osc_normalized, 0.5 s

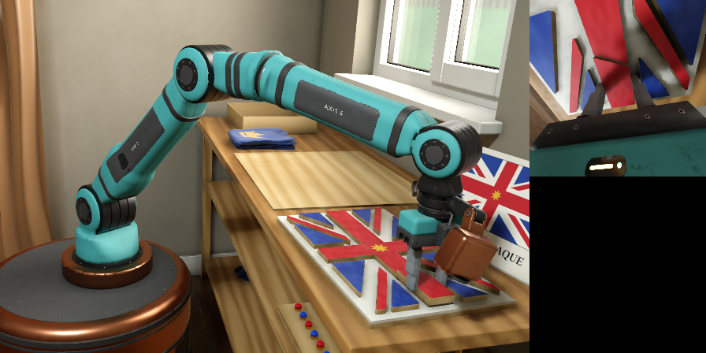R 237 -952 785, 0 0 -100, 94 -33 0, 46. Camera -480 -1409 1202, 59 75 -30, 79 -61 5

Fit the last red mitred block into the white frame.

[0.001, 0.000, -0.030, 0.000, 0.000, 0.000, -0.10]
